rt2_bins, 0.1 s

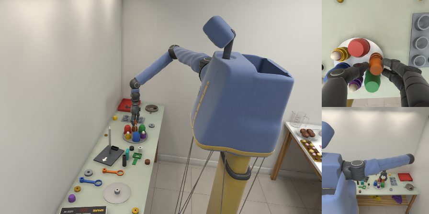R 569 -598 879, 0 0 -100, -21 -98 0, 32, tips 0 -28 176, 15 26 178, -15 27 178. Base. Camera 407 1218 1979, -3 -89 -46, -100 -1 8

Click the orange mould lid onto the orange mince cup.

0 128 128 123 128 128 128 226 128 130 127 128 126 127 128 127 127 128 128 128
